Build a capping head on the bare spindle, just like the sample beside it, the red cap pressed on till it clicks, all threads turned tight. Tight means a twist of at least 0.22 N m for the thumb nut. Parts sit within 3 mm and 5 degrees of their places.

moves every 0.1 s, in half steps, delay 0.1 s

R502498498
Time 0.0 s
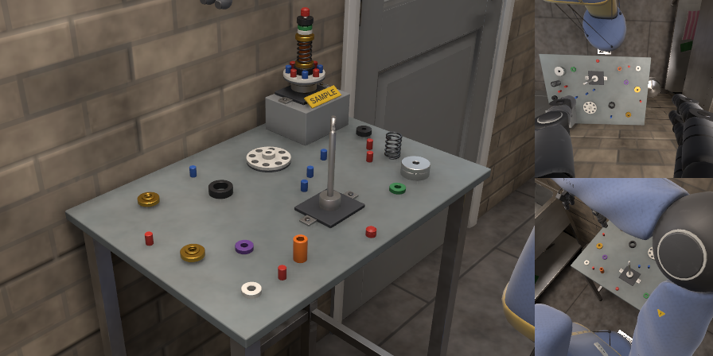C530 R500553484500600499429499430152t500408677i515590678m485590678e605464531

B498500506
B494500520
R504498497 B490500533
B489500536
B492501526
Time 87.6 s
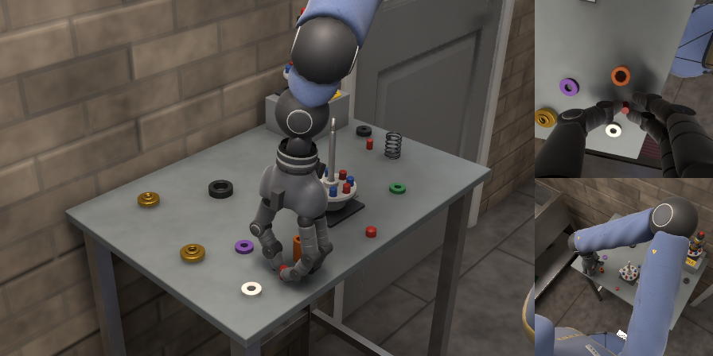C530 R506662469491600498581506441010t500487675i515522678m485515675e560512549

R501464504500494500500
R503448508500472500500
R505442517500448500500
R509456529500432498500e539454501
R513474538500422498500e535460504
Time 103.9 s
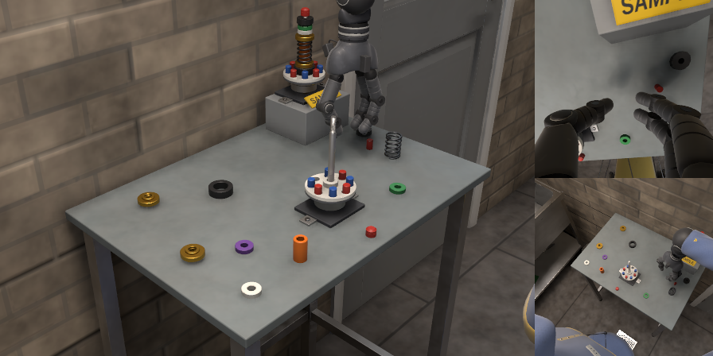C530 R541648571498600490587507548034t500471676i515528678m485528678e637519614

R550524554502520498500e562540530
R533524535502508498500e533520514
R516524520e511506504
R506518509
R501510504500500500500
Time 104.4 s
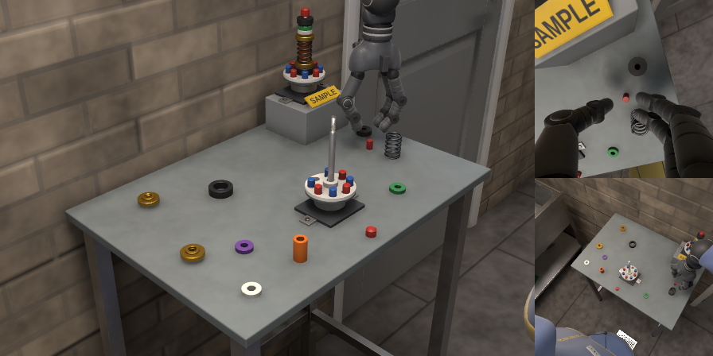C530 R552653583496600491594506532034t500471676i515528678m485528678e652530622

hold
hold
hold
R499520504
R499536504
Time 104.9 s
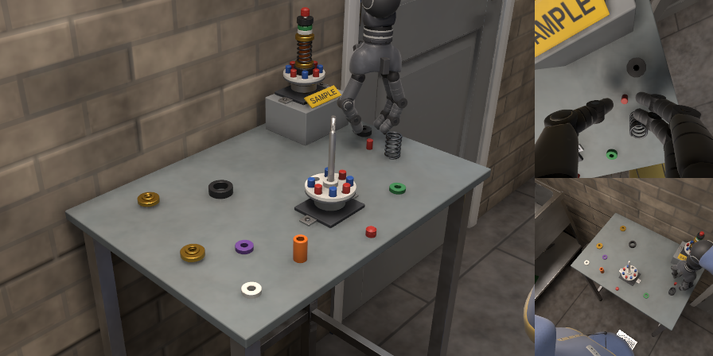C530 R552654583496600491594506532034t500471676i515528678m485528678e652530622

R499542504
R501536504
R500522502
R500510502
hold
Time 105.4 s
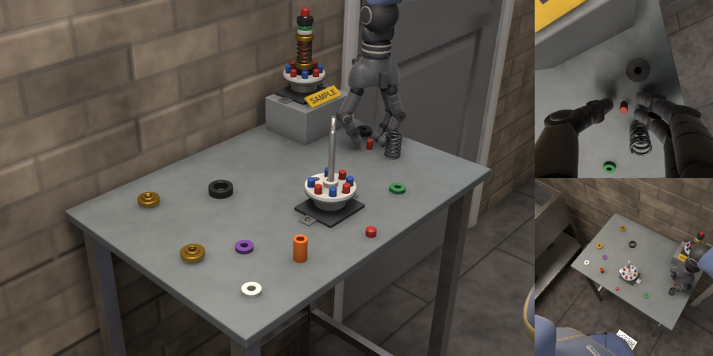C530 R552662584497600491594506532034t500471676i515528678m485528678e650535624

hold
Rt500503501i500505501m500496500
Rm500495499
Rt500504500
Rt500505499i500504500m500495498
Rt500505499m500495498
Rt500505499i500503500m500495498
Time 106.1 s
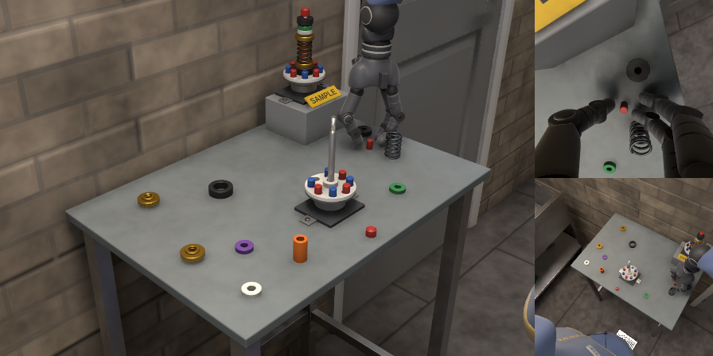C530 R552662584496600491594506532030t500475677i515533679m485523677e650535624

Rt500505500i500504500m500495499
Rt500505499m500496499
Rt500505499i500504500m500496499
Rt500505499i500504500m500496499
Rt500505499i500504500m500496499
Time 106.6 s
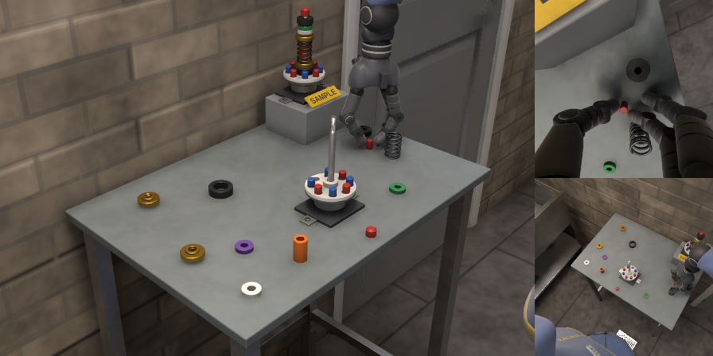C530 R552662584496600491594506532022t500482675i515538679m485516675e650535624

Rt500504499i500504500m500496499
Rt500504500i500504500m500496499
hold
Ri500504500
R500506502
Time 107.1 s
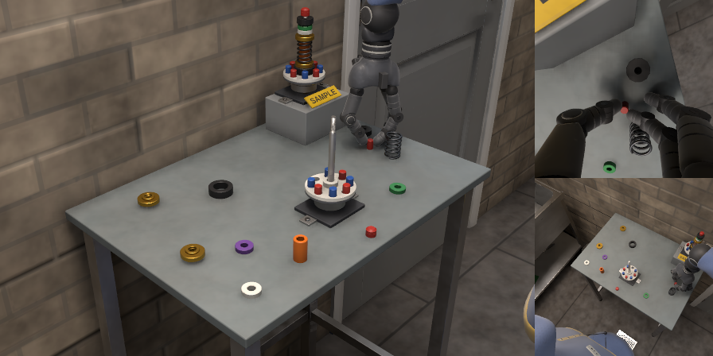C530 R552662584496600491594506532021t500486676i515543679m485515675e650535624

Ri500503500
Ri500503500
hold
hold
R498488502
R496470499e500470488
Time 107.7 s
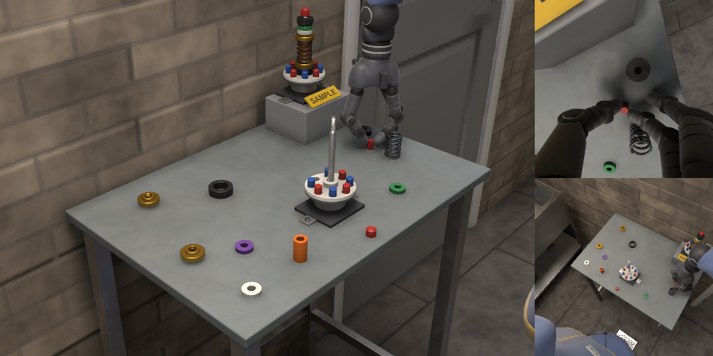C530 R552662583496600491594506532023t500486676i515547679m485515675e650535624

R483460483
R467456463500502498500
R451460444499508496500
R439464430497512494500e421466469
R437472422495514495500e415472466
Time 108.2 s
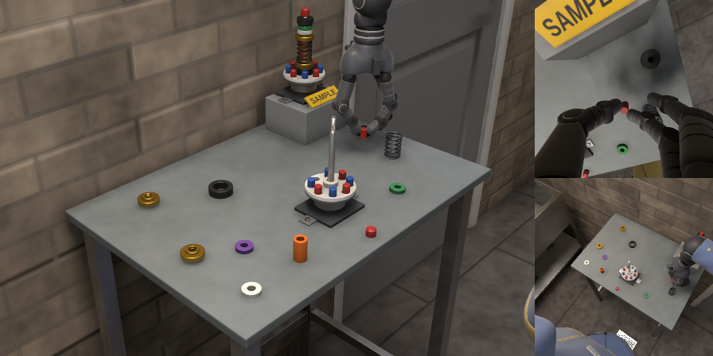C530 R546651575497600491595505530023t500486676i515548679m485515675e643528620

R439474417495516495500e414476464
R444480414495516495500e416482464
R448484412495514495500e418488464
R451490409495514495500e420492463
R455494408495514495500e422496463
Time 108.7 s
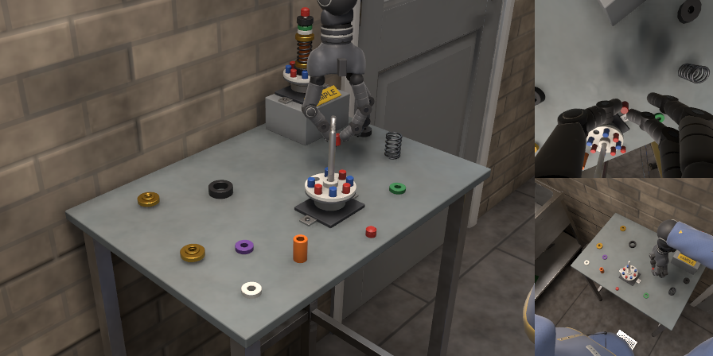C530 R530644552502599488599500516023t500486676i515548679m485515675e621523611

R460500414495510497500e427500464
R466508425e435502467
R476514447e451504476
R487518472e469506485
R494514491
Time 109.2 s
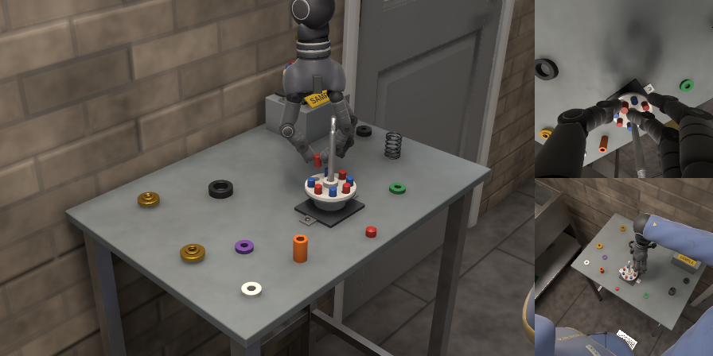C530 R520644530504599486600498509023t500486676i515548679m485515675e604523603

R498508500498502500500
R498504502
hold
hold
hold
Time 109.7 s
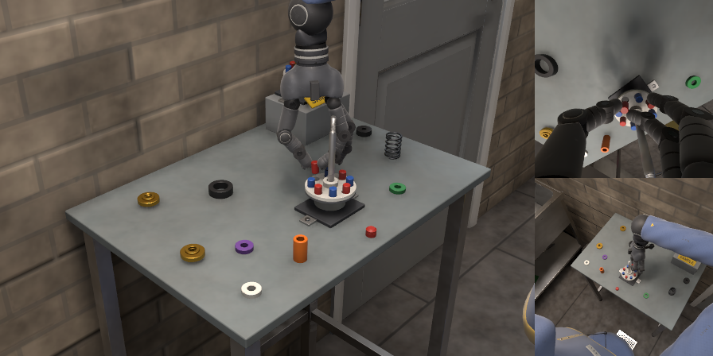C530 R519646528503599485600498508023t500486676i515548679m485515675e602525602

hold
R501504504
R501510504498500498500
R499512504495500497500
R499514504
R499512504498498498500
R498512502498498498500
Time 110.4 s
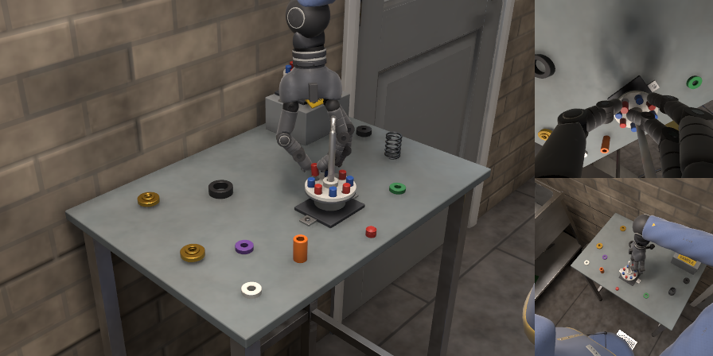C530 R519647529505598483600497508023t500486676i515548679m485515675e602527603

R498514502
R500514502
R501512504
hold
hold
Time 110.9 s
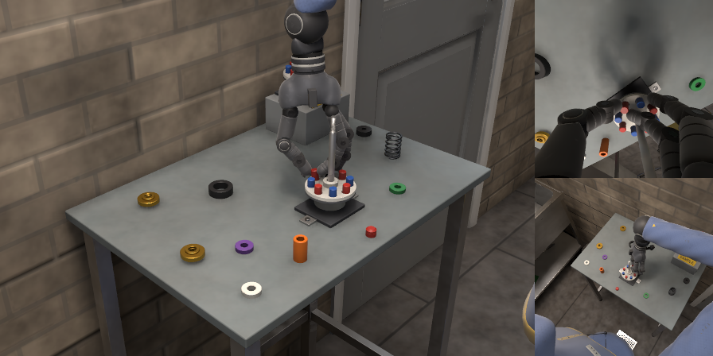C530 R519650529505598482600496509023t500486676i515548679m485515675e601529604

hold
Rt500498499i500501499m500502499
hold
Rt500498499
Rt500497499m500503500
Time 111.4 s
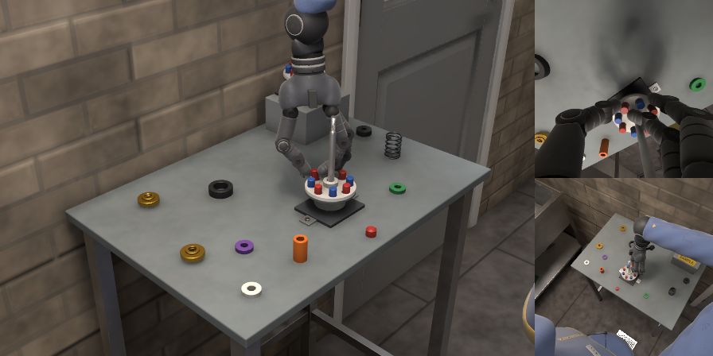C530 R519650529505598482600496509026t500484675i515548678m485517674e601529604

Rt500495501m500503501
Rm500500501
Rm500498500
Rt500498501m500498501
Rm500498500
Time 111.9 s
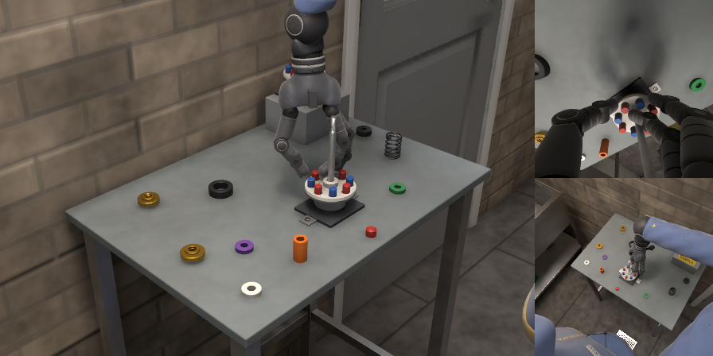C530 R519650529505598482600496509031t500479676i515548678m485518675e601529604

hold
Rm500498500
hold
Rm500498500
Rm500498500
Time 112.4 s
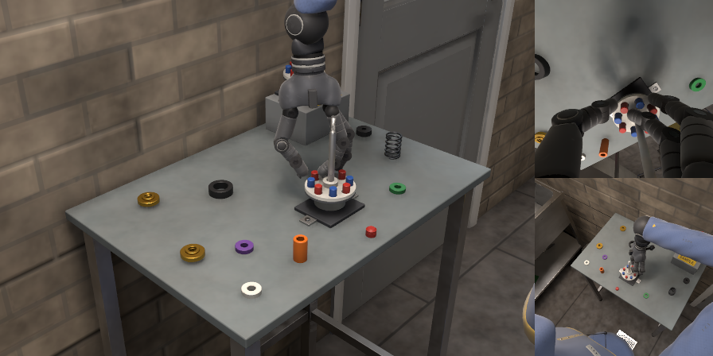C530 R519650529505598482600496509031t500479677i515548678m485516676e601529604

hold
Rm500499501
R498498502
R498492502m500500501
R500484502m500502501
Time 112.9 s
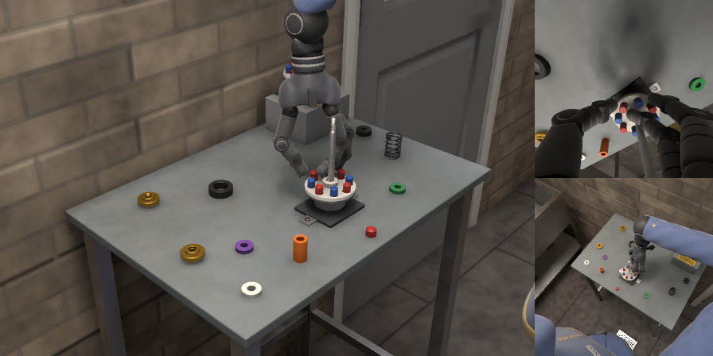C530 R519649529505598482600496509031t500479677i515548678m485515676e601529604

R500476502m500503501
R500474502m500503501
R501480504
R499488504500500498500
hold
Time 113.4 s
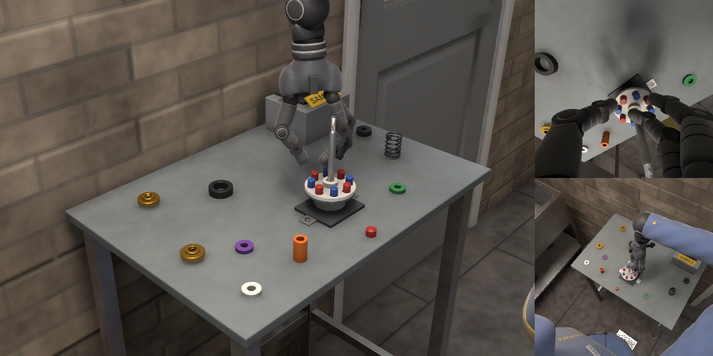C530 R519643529505598482600496509032t500479677i515548678m485518677e603525603

R498500502
hold
hold
Rt500496500i500495501m500505501
R501494504t500484500i500488500m500518500e498482490
R503484508t500476500i500497500m500526500
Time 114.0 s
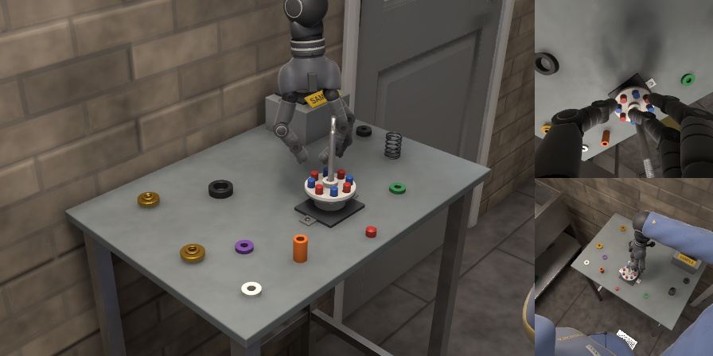C530 R519642528506598482600496509033t500478677i515548678m485519678e603525603

R514492520t500471500i500508500m500530500
R522506535t500472500i500520500m500530500
R527516536t500475500i500523500m500526500
R527518526
R520514500
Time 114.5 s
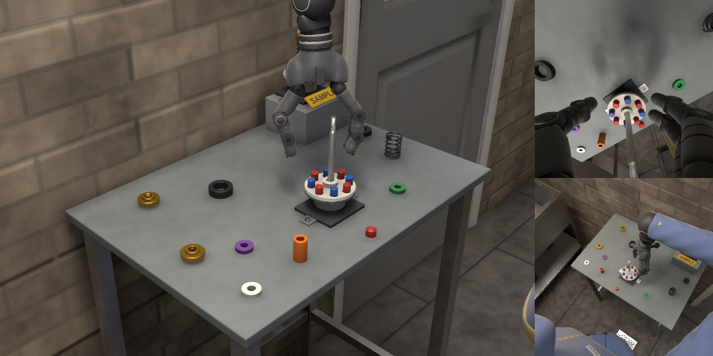C530 R523641534506598482600496509095t500440677i515558679m485558678e609523605

R512506476
R505504460492502503500
R501506459485502505500m500501500
R503516471477502508500
R503522481475502508500e533548537
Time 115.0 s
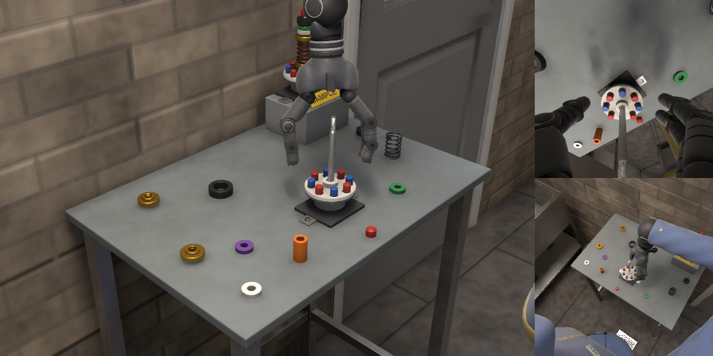C530 R526643527504597477600498508112t500432677i515566678m485566678e611527608

R503524493479502508500e528542530
R500520498487500504500
R498516500492500501500
R498510502496500501500
hold
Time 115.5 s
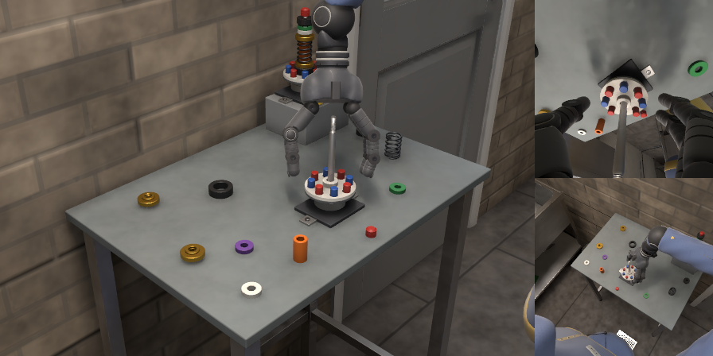C530 R527647524499593463600504507112t500432677i515566678m485567678e617537616

hold
hold
R500514502
R500524500
R500530500
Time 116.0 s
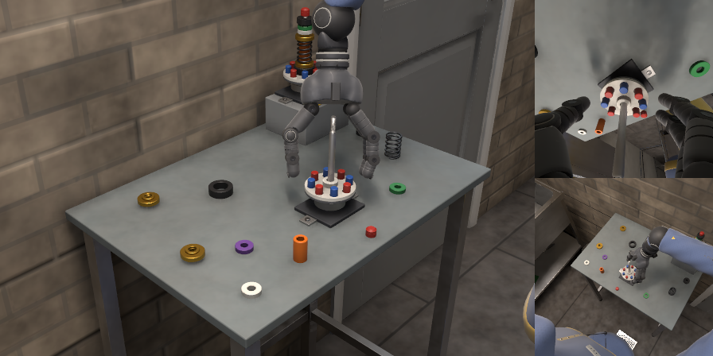C530 R527648524498593463600505507112t500432677i515566678m485567678e617538616

R500528500
R500526500
R500522500
R500514502
R498506502
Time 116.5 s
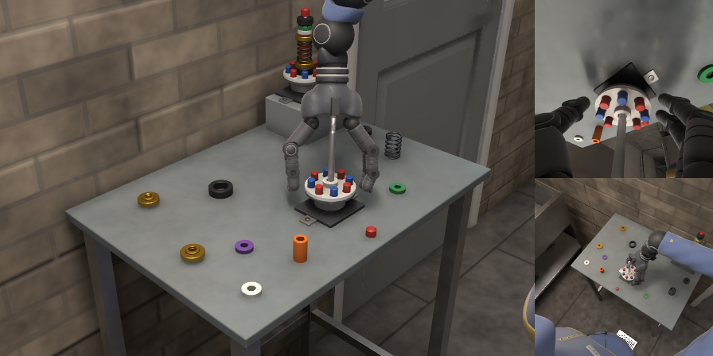C530 R527655523499593463600504507112t500432677i515566678m485567678e615543617

hold
hold
Rt500507501m500493501
Rt500508501
Rt500508501m500493501
Rt500508501m500493501
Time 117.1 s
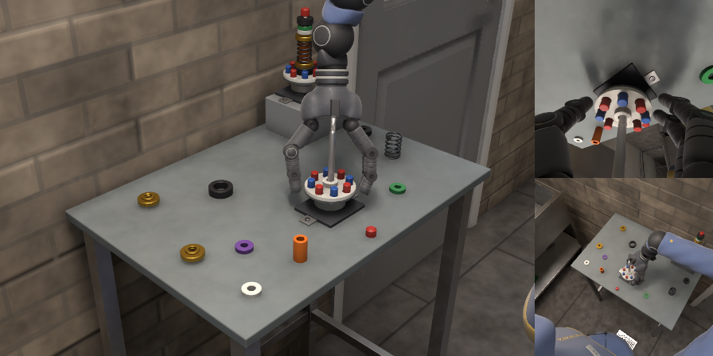C530 R527656523498593463600505507103t500438678i515566678m485561679e615543617

Rt500508500m500493500
Rt500508500m500493500
Rt500508500m500493500
Rt500508500m500493500
Rt500508500
Rt500508500
Rt500509500
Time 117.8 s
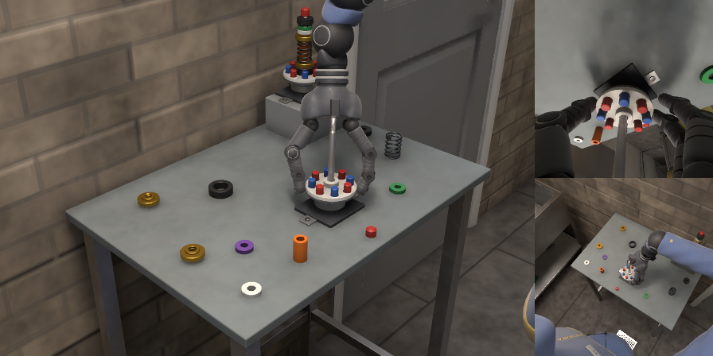C530 R527655523498593463600505507093t500445678i515566678m485556679e615543617

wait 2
R503504504498502500500
R503504504498506500500
R503504504500510500500
R500504502500510500500
R500504502500508500500
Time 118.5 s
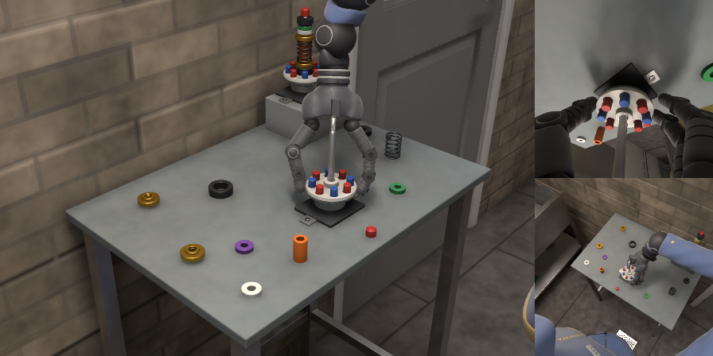C530 R527656523496593462600505503093t500446678i515566678m485556679e617544618

R501504504500506500500
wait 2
Rt500506500m500494500
Rt500502500m500498500
Rt500499500i500501500m500501500
Rt500498500m500501500
Rt500499500i500499500m500501500
R500502502i500496500
Ri500495500
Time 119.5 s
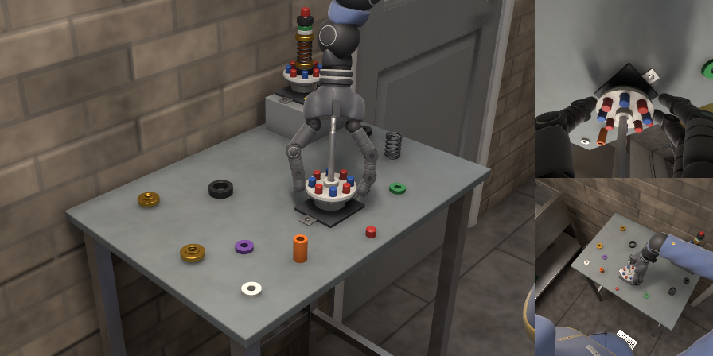C530 R527656523495593463600505498096t500444679i515566678m485558679e618545618

hold
hold
R500482502t500495498i500493500m500494499e496478491
R499462504i500488500m500491499e504462489
R492446512502500500500i500488500m500490499
R481446520504500499500i500488500m500505499
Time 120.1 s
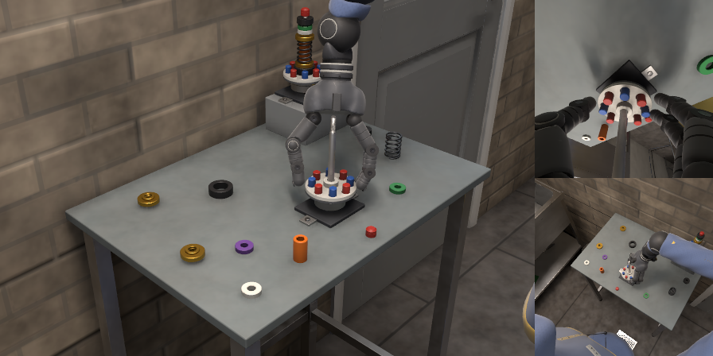C530 R527651523494593463600505498093t500441677i515557678m485554678e619541618

R463462533510500498500i500489500m500508500
R448484548520500496500t500505500i500499500m500497500
R429504555528500495500t500504500i500498500m500495500e420444439
R416518554532500494500t500512500i500496500m500488500e399446423
R406524541534500496500t500512500i500495500m500490500
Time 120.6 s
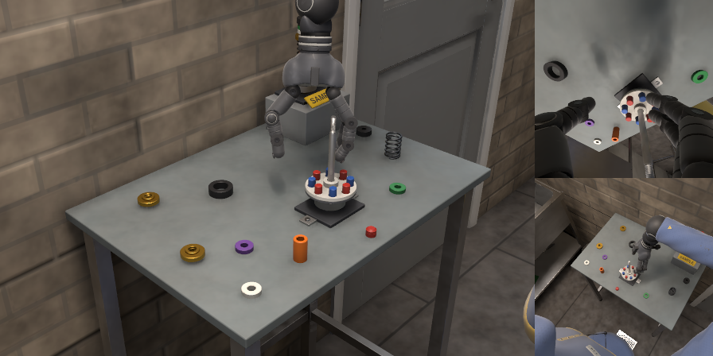C530 R516643533497597475600503499084t500442677i515546678m485552678e610530609

R401526526534500496500t500512500m500495500
R398526510526500497500t500505500m500495500
R394526499516500499500t500504500
R404530495508500501500i500497500m500497500e409510423
R413532493i500499500
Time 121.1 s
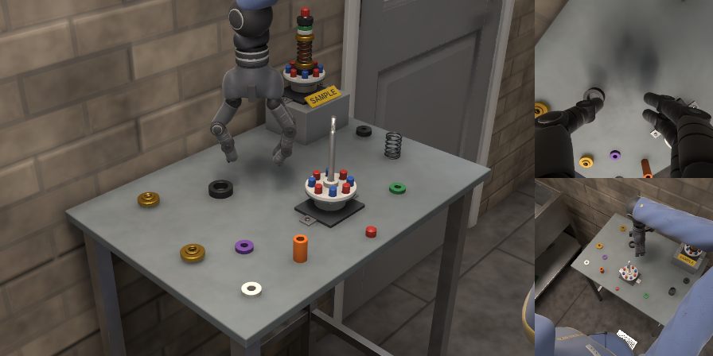C530 R489649539501600498600499499065t500454677i515542678m485543678e582526588

R440532494
R467530498t500501500i500501500
R486520499
R494510501
hold
